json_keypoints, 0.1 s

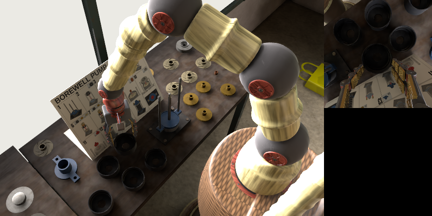R 536 70 75, -6 4 -100, 61 79 0, 81. Base. Camera 82 470 1060, 33 -49 -81, -84 -55 -1
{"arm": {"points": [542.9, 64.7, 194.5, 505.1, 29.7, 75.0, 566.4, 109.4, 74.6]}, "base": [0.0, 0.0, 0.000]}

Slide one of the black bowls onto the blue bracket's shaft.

{"arm": {"points": [540.8, 61.2, 248.2, 507.4, 27.9, 128.8, 558.9, 103.3, 128.3]}}
